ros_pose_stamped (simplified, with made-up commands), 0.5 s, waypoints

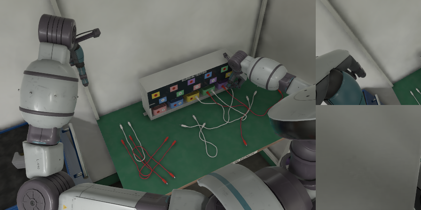R 786 -428 44, 11 41 -91, -3 -91 -41, 0, tips 22 48 134, 28 66 136, 9 55 81. L 685 376 607, 0 0 -100, -100 0 0, 84, tips 22 14 152, 22 -126 154, 8 -55 93. Base. Camera -124 405 1190, 64 -25 -73, -43 -90 -8
right_pose: {position: {x: 0.7861, y: -0.4281, z: 0.0443}, orientation: {x: -0.976, y: 0.025, z: -0.050, w: 0.209}}
right_gripper: {position: 0.0000}
right_thumb: {thumb_x: 0.0215, thumb_y: 0.0481, thumb_z: 0.1335}
right_index: {index_x: 0.0276, index_y: 0.0657, index_z: 0.1358}
right_middle: {middle_x: 0.0088, middle_y: 0.0549, middle_z: 0.0811}
left_pose: {position: {x: 0.6849, y: 0.3763, z: 0.6068}, orientation: {x: 0.706, y: -0.708, z: 0.000, w: 0.001}}
left_gripper: {position: 0.0836}
left_thumb: {thumb_x: 0.0215, thumb_y: 0.0138, thumb_z: 0.1519}
left_index: {index_x: 0.0218, index_y: -0.1256, index_z: 0.1540}
left_middle: {middle_x: 0.0082, middle_y: -0.0548, middle_z: 0.0932}
base: {forward: 0.0000, left: 0.0000, turn_left: 0.000}

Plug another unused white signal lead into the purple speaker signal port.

right_pose: {position: {x: 0.7885, y: -0.4278, z: 0.0444}, orientation: {x: -0.976, y: 0.025, z: -0.050, w: 0.209}}
right_gripper: {position: 0.0053}
right_thumb: {thumb_x: 0.0241, thumb_y: 0.0382, thumb_z: 0.1345}
right_index: {index_x: 0.0266, index_y: 0.0780, index_z: 0.1348}
right_middle: {middle_x: 0.0088, middle_y: 0.0542, middle_z: 0.0883}
left_pose: {position: {x: 0.6871, y: 0.3761, z: 0.6054}, orientation: {x: 0.706, y: -0.708, z: -0.001, w: 0.002}}
left_thumb: {thumb_x: 0.0215, thumb_y: 0.0137, thumb_z: 0.1519}
left_index: {index_x: 0.0216, index_y: -0.1296, index_z: 0.1525}
left_middle: {middle_x: 0.0082, middle_y: -0.0541, middle_z: 0.0935}
base: {forward: 0.0002, left: 0.0000, turn_left: 0.001}
